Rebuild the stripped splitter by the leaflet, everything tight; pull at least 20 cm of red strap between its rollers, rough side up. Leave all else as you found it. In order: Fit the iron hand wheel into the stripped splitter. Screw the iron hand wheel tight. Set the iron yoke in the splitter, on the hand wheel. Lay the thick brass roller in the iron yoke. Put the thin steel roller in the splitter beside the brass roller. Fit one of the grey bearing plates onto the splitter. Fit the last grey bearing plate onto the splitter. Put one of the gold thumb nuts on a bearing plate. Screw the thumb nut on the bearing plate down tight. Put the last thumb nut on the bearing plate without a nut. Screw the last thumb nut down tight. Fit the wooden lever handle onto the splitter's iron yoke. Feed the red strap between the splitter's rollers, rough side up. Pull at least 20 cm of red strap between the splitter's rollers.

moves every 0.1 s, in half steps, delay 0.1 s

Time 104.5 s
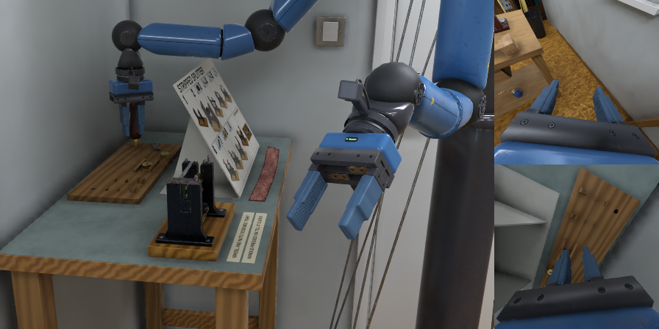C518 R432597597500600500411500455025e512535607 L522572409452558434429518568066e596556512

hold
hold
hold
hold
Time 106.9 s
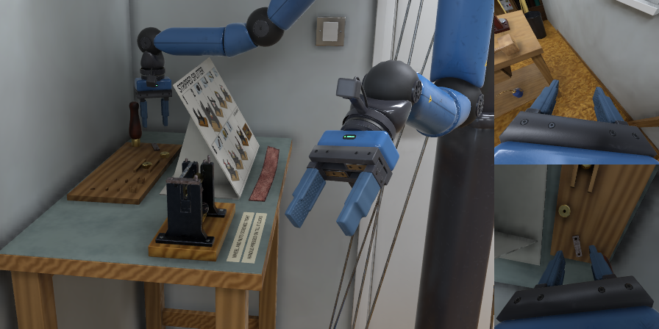C518 R438606651500600500404500470047e513535630 L522571410452557434429518568066e596556512

hold
hold
hold
hold
hold
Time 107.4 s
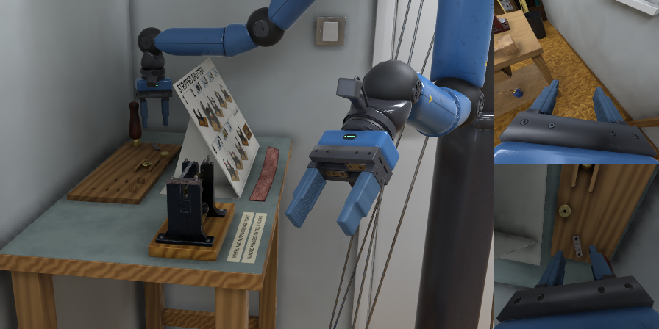C518 R438606651500600500404500470047e514535630 L522571410452557434429518568066e596556512

hold
hold
R499500498
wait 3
R501536498499500498485
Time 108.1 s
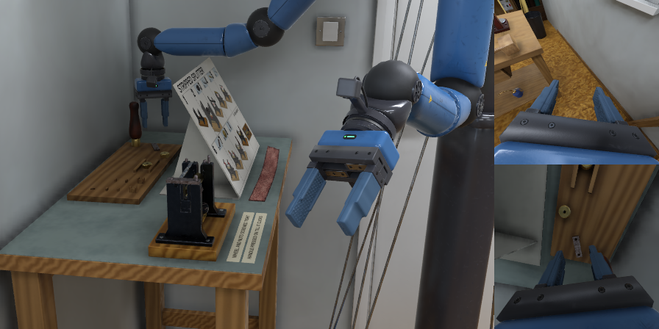C518 R438606651500600500404500470047e513535629 L522571410452557434429518568066e596556512

R499574498499500496500
R499576498
R498556501
R502536499500500500500
